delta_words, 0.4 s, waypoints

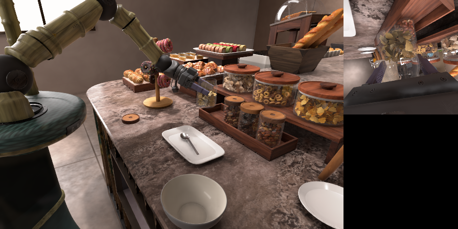R 149 273 844, 84 42 -34, 36 4 93, 82. Camera 438, -1 41 91, 100 1 0

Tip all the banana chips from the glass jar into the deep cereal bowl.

R left 42 down 2 near 96 tipnear 5 cw 12 tipleft 3 close 21
